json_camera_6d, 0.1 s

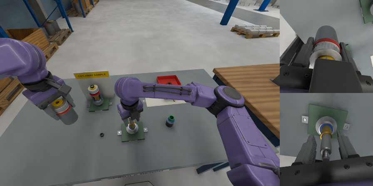R -39 129 529, 0 69 72, 88 -33 32, 47. L -283 62 416, 0 70 72, 51 -62 60, 55. Base. Head -7 46. Camera 589, 0 -70 -72
{"right": {"position": [-0.039, 0.129, 0.529], "rotation": [-0.466, -0.637, 0.613, 0.885, -0.335, 0.325], "gripper": 0.047}, "left": {"position": [-0.283, 0.062, 0.416], "rotation": [-0.859, -0.367, 0.356, 0.511, -0.616, 0.599], "gripper": 0.055}, "base": [0.000, 0.000, 0.000], "head": [-0.120, 0.801]}

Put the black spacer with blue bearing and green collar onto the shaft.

{"right": {"position": [-0.038, 0.093, 0.490], "rotation": [-0.467, -0.638, 0.613, 0.884, -0.336, 0.324], "gripper": 0.047}, "left": {"position": [-0.282, 0.061, 0.413], "rotation": [-0.859, -0.368, 0.356, 0.512, -0.617, 0.597], "gripper": 0.045}, "base": [0.000, 0.000, 0.000], "head": [-0.120, 0.801]}
